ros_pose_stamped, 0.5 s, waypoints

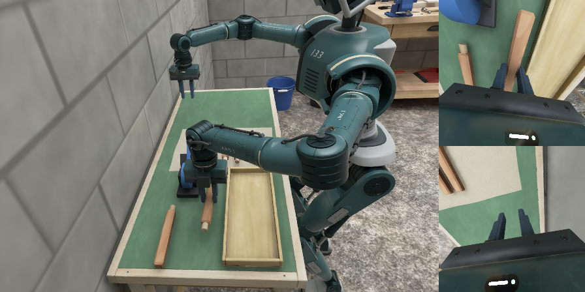R 568 -153 953, 0 1 -100, 100 -1 0, 28. L 436 342 869, 0 2 -100, -100 4 0, 23. Base. Camera 319 936 1467, 10 -81 -57, -99 -8 -7
right_pose: {position: {x: 0.5683, y: -0.1526, z: 0.9532}, orientation: {x: -0.712, y: -0.702, z: -0.005, w: 0.002}}
right_gripper: {position: 0.0278}
left_pose: {position: {x: 0.4355, y: 0.3423, z: 0.8689}, orientation: {x: -0.693, y: 0.721, z: 0.008, w: 0.004}}
left_gripper: {position: 0.0228}
base: {forward: 0.0000, left: 0.0000, turn_left: 0.000}

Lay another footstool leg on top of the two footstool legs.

right_pose: {position: {x: 0.5684, y: -0.1528, z: 0.9533}, orientation: {x: -0.712, y: -0.703, z: -0.005, w: 0.002}}
left_pose: {position: {x: 0.3457, y: 0.1787, z: 0.8890}, orientation: {x: -0.698, y: 0.716, z: 0.007, w: 0.006}}
left_gripper: {position: 0.0003}
base: {forward: -0.0002, left: 0.0001, turn_left: 0.000}
